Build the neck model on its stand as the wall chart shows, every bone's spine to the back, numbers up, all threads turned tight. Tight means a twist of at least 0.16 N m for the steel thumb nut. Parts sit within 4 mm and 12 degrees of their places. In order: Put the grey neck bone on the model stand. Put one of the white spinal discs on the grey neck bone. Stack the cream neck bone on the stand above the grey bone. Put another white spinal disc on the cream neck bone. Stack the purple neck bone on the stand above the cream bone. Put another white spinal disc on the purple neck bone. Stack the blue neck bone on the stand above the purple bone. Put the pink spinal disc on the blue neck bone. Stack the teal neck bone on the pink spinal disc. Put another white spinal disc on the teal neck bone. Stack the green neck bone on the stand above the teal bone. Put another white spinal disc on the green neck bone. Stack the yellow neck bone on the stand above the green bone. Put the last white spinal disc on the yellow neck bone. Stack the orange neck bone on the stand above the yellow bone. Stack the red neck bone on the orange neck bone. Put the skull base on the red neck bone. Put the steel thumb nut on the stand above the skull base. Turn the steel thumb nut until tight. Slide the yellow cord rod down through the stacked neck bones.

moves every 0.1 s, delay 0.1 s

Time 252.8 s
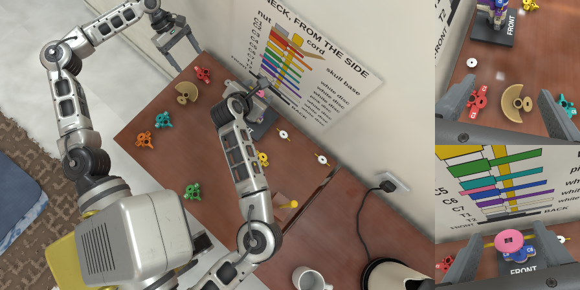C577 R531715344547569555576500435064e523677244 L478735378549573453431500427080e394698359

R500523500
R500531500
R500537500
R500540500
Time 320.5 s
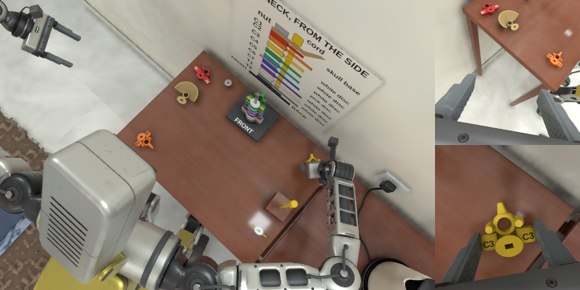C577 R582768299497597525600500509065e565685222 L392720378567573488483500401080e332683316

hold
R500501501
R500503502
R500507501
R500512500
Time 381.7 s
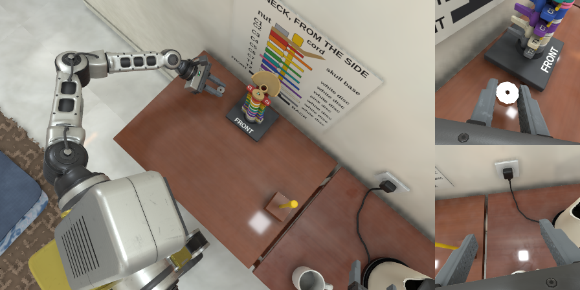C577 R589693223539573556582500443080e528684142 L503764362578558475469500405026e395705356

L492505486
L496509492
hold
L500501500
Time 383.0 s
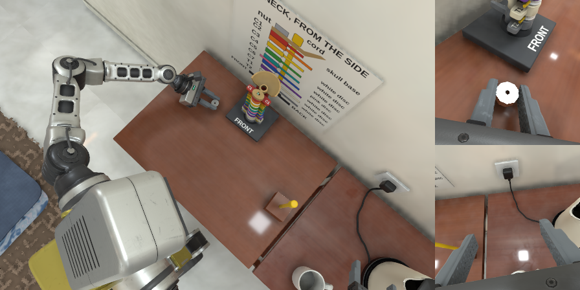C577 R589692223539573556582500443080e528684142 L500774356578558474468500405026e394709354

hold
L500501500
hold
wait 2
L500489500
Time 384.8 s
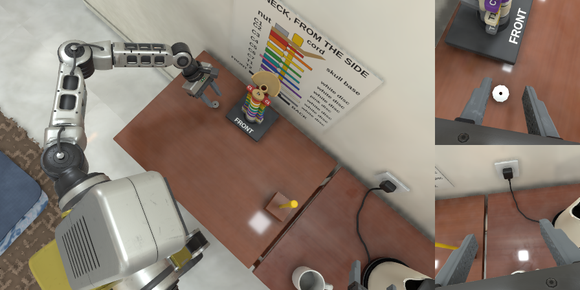C577 R589692223539573556582500443080e528684142 L498761355542585468439500421040e408696359

L501500500509511510500
L501500500510511509500
L501500501510511509500
L501502501510511509500
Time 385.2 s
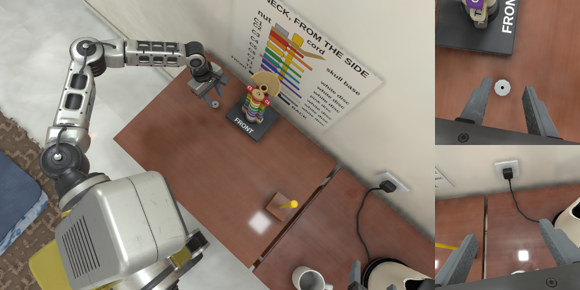C577 R589692223539573556582500443080e528684142 L499761355526593473427500431040e415694360

L500504501511511508500
L499506502511511508500
L499507502511511507500
L499507502510510506500
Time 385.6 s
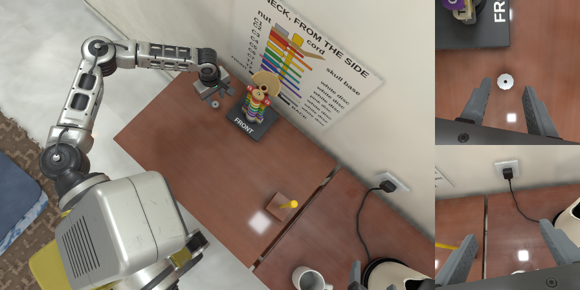C577 R589692223539573556582500443080e528684142 L499763356510599486417500445040e423692359

L499505501508508504500
L499504501506506503500
L499503501505505503500
L500502501
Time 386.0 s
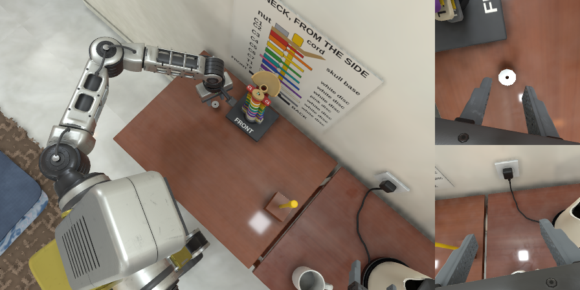C577 R589692223539573556582500443080e528684142 L498765357501600499410500457040e428692358

L500501500
hold
hold
L500512500e503503499
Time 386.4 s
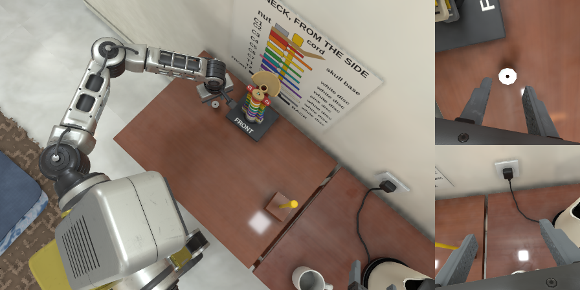C577 R589692223539573556582500443080e528684142 L498766357500600500409500458040e428692358

L500524500e504507498
L500526499
L500521500
L500515500
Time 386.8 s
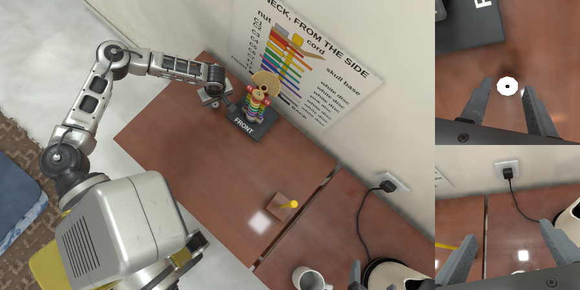C577 R589692223539573556582500443080e528684142 L498776357500600500409500458040e430696357

L500510500
hold
L500501500
L500500500500500500471
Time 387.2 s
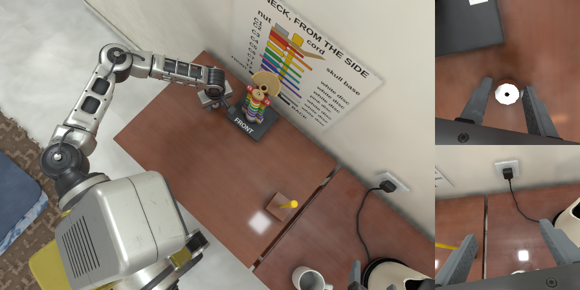C577 R589692223539573556582500443080e528684142 L498778357500600500409500458040e431697357

hold
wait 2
L500498500
L500491500
L500482500
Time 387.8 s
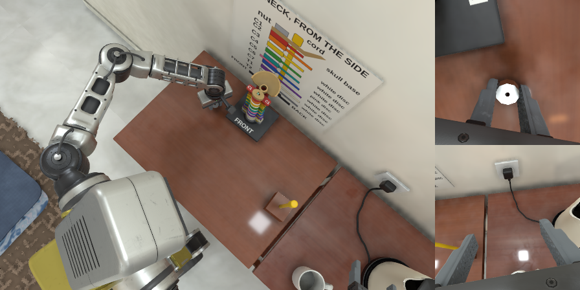C577 R589692223539573556582500443080e528684142 L498778357500600500409500458027e431697357

L500474498
L499467496499500499500
L497461491e491481504
Re500500500 L496457485498500499500e491479503
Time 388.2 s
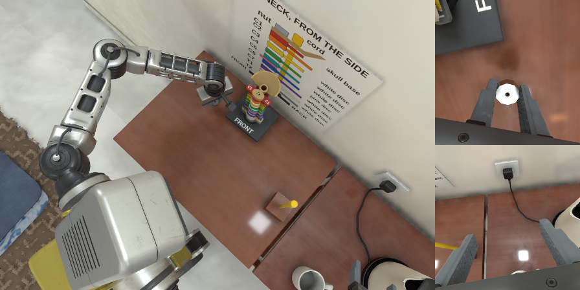C577 R589692223539573556582500443080e528684142 L498768356501600500409500458027e428692358

L496454480498501500500e492481503
L497453479498502500500e494481501
L500452480497502499500e497480500
L503452480497503499500
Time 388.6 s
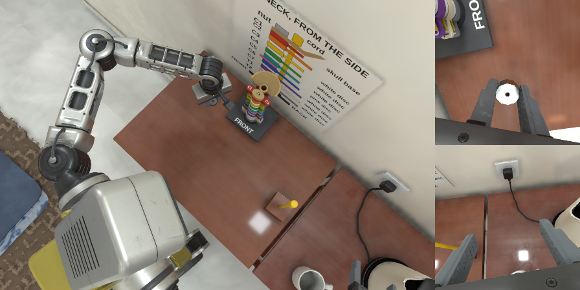C577 R589692223539573556582500443080e528684142 L496748348502600497409501459027e424683359

L506452482498504500500
L511453484498504500500
L517453488499503500500
L523455491500502500500
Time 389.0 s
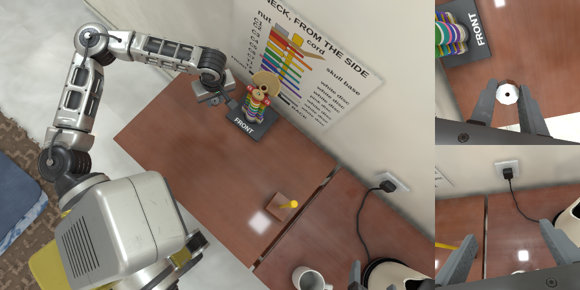C577 R589692223539573556582500443080e528684142 L499727340503600494407500464027e427676358

L532461496e532480485
L538469501502499501500e538481480
L541480505503497501500e540486477
L540490508503496500500
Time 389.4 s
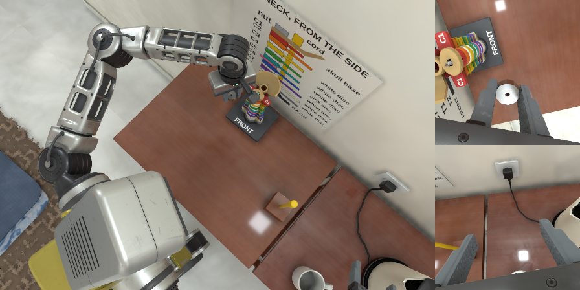C577 R589692223539573556582500443080e528684142 L514708339501600495407499464027e445666349

L534499510503496500500
L527505509503496501500
L519509507503497501500
L511509504503498500500
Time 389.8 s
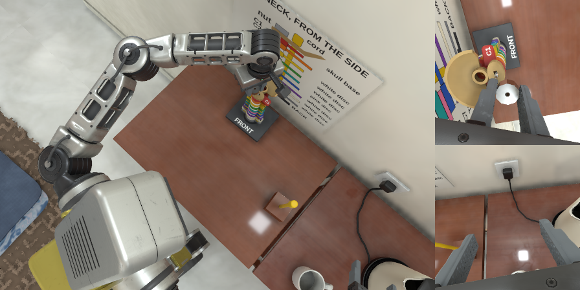C577 R589692223539573556582500443080e528684142 L527707342500600498409499459027e456666342

L504506503
L501503501
hold
hold
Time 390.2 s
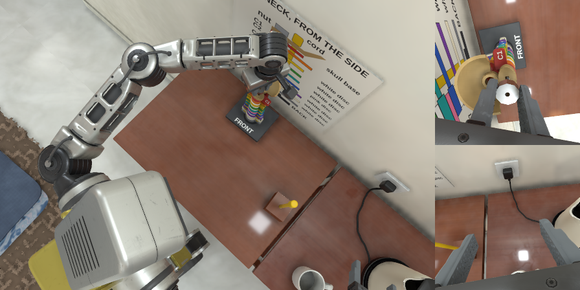C577 R589692223539573556582500443080e528684142 L530710343500600500409500458027e459667340

L500501501
L500502501
L500504501
L499506500
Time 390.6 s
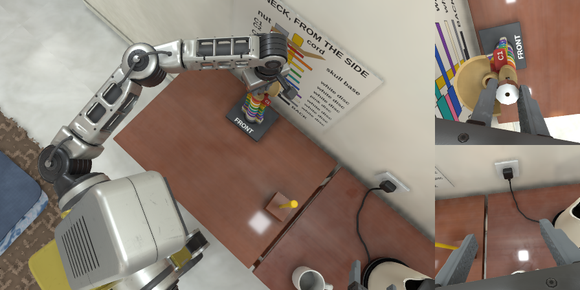C577 R589692223539573556582500443080e528684142 L530711343500600500409500458027e459667340

L499508500
L500508500
L501508500
L500508500500504500500
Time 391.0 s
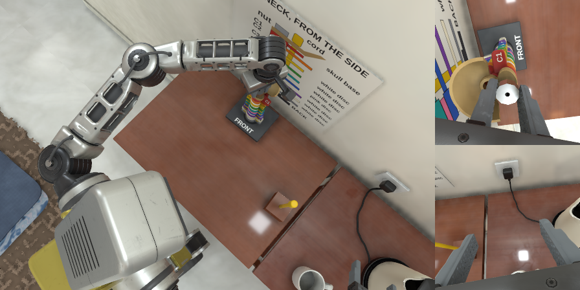C577 R589692223539573556582500443080e528684142 L530714343500600500409500458027e458669341

L500505500500523500500
L501503501500543500500e500501500
L501503501500553500500
L501503501500555500500
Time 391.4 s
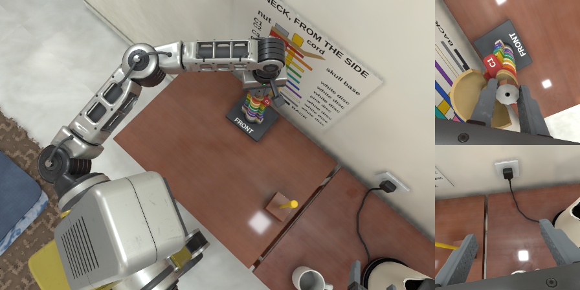C577 R589692223539573556582500443080e528684142 L529715343500600500400500500027e458670341

L501503501500556500500
L501503501500556500500e500501500
L501503501500555500500
L501503501501555500500
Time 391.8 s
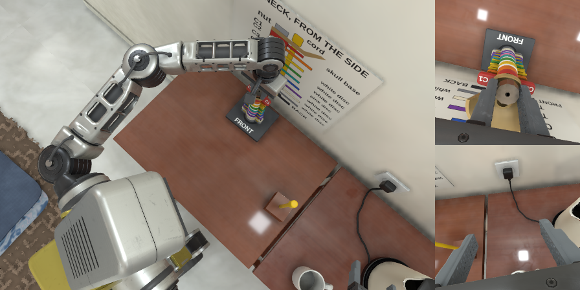C577 R589692223539573556582500443080e528684142 L530715343500600500432500574027e458671341

L501503501500556500500
L501503501500556500500e500500500
L501503501501555500500
L501503501501555500500
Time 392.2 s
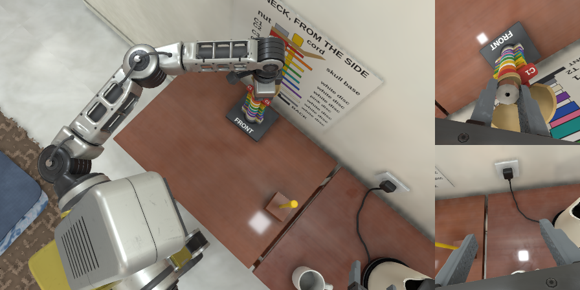C577 R589692223539573556582500443080e528684142 L530715343500600500518500598027e458671341

L501503501500556500500
L501503501500556500500
L501503501501555500500e500500500
L501503501501555500500
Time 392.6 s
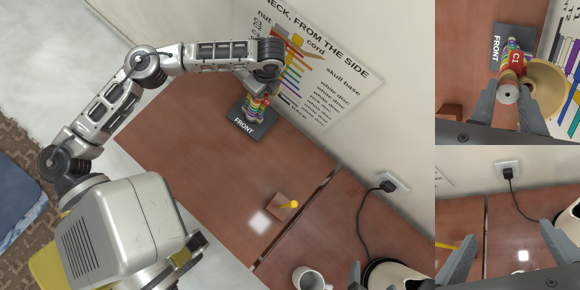C577 R589692223539573556582500443080e528684142 L530715343500600500585500553027e458672341

L501503501500556500500
L501503501500556500500
L501503501500555500500e499500500
L501503501500555500500
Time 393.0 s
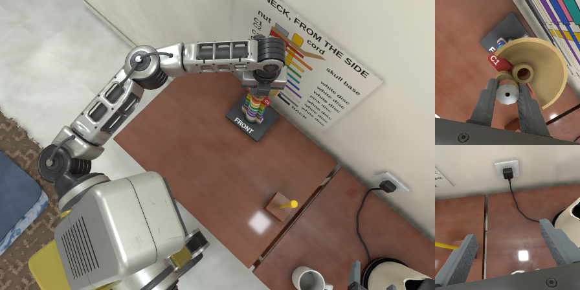C577 R589692223539573556582500443080e528684142 L529715343500600500599500483026e459673341

L501503501501556500500
L501503501500554500500
L501503501500547500500
L501503501500539500500e499499500
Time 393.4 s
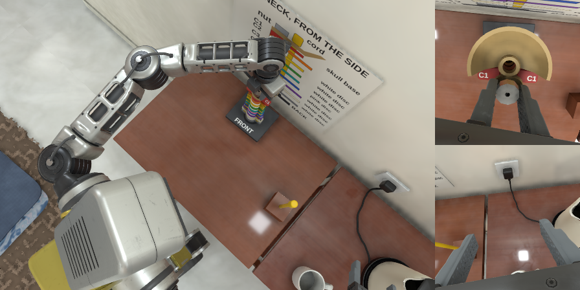C577 R589692223539573556582500443080e528684142 L529715343500600500557500418026e459673341

L501502501500526500500
L501502501500515500500
hold
hold
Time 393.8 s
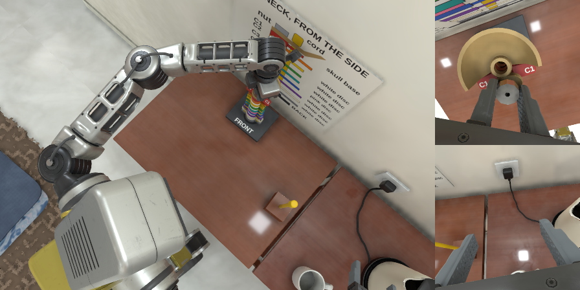C577 R589692223539573556582500443080e528684142 L529715343500600500526500403026e459673341

hold
L501503501500479500510
L501503501500457500509
L500502500500448500500
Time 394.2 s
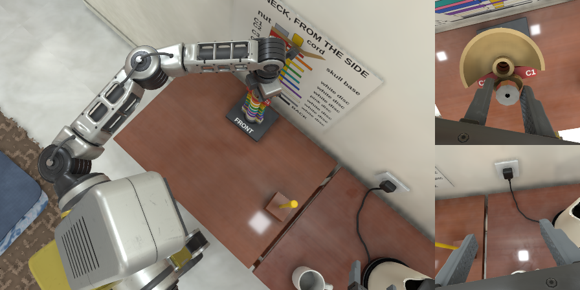C577 R589692223539573556582500443080e528684142 L530716343500600500546500411036e459673341

L500499499500447500500e498497500
L500499500500447500500
L500500500500448500500
L500501500500448500500
